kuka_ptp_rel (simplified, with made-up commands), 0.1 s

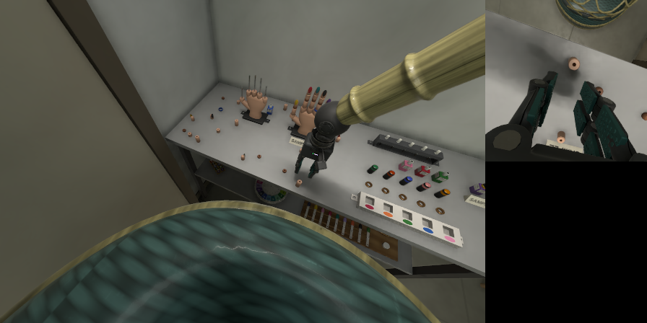R joints 141 10 32 131 -58 -32 75, 514 -42 831, 0 0 -100, 0 100 0, 36. Torso joints 531. Camera 115 29 1368, 51 23 -83, 41 -91 0

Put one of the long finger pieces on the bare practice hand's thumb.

PTP_REL {A1 0.01, A2 -0.28, A3 -0.12, A4 0.21, A5 -0.17, A6 0.40, A7 0.32}
GRIP(35.8)
